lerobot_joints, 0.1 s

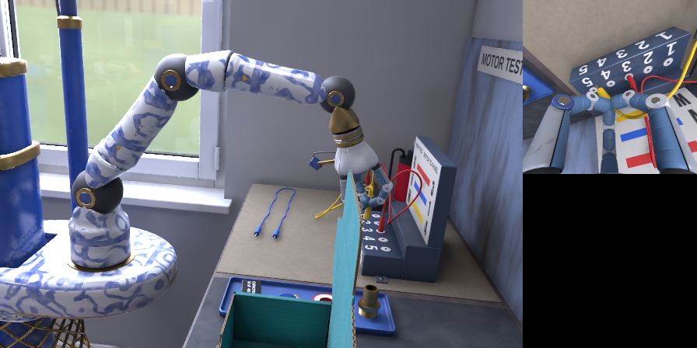R joints 6 29 3 69 3 60 -44, 673 -26 126, 37 5 -93, 72 62 32, 1, tips 0 -7 131, 8 4 133, -9 4 133. Torso joints 335. Base. Camera 530 -1001 496, -9 95 -31, 99 11 6
{"j1.pos": 6.3, "j2.pos": 29.3, "j3.pos": 3.3, "j4.pos": 68.9, "j5.pos": 3.0, "j6.pos": 60.2, "j7.pos": -43.8, "grip.pos": 1, "thumb_x.pos": 0.0, "thumb_y.pos": -6.7, "thumb_z.pos": 130.6, "index_x.pos": 8.5, "index_y.pos": 3.8, "index_z.pos": 133.2, "middle_x.pos": -9.5, "middle_y.pos": 3.9, "middle_z.pos": 132.9, "t1.pos": 335.2, "forward.pos": 0.0, "left.pos": 0.0, "turn_left.pos": 0.0}

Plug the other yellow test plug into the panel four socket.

{"j1.pos": 8.1, "j2.pos": 27.7, "j3.pos": 2.9, "j4.pos": 73.3, "j5.pos": 9.0, "j6.pos": 53.2, "j7.pos": -36.0, "grip.pos": 0, "thumb_x.pos": 0.0, "thumb_y.pos": -2.7, "thumb_z.pos": 128.6, "index_x.pos": -1.5, "index_y.pos": -1.2, "index_z.pos": 126.2, "middle_x.pos": -0.5, "middle_y.pos": -0.1, "middle_z.pos": 125.9, "t1.pos": 335.2, "forward.pos": 0.1, "left.pos": 0.0, "turn_left.pos": 0.0}
